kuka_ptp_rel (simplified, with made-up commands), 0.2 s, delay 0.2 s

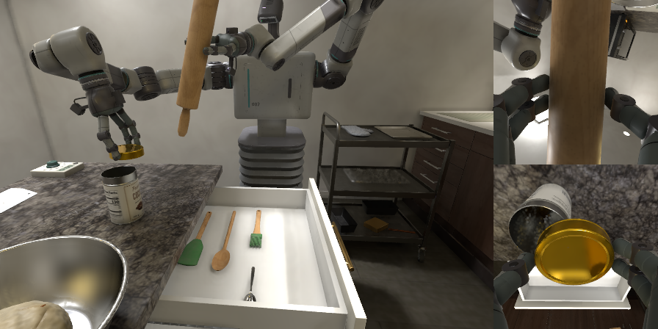R joints 87 43 -61 49 -97 105 -1, 663 -369 318, -4 23 -97, -99 -11 1, 78, tips 0 -50 145, 12 45 147, -12 46 147. L joints 145 9 -129 111 12 -40 57, 576 -183 546, 80 -59 -13, 56 81 -18, 49, tips 0 34 145, 12 -32 146, -12 -31 146. Torso joints 288. Camera 1236 -2 493, -93 -10 -35, -10 100 -1

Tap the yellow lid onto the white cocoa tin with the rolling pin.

R: PTP_REL {A1 1.30, A2 -2.53, A3 -0.47, A4 -5.10, A5 -0.76, A6 -0.30, A7 -3.51}
R: GRIP(63.7)
L: PTP_REL {A1 0.04, A2 -0.14, A3 0.03, A4 -0.05, A5 0.12, A6 -0.03, A7 -0.03}
L: GRIP(34.0)
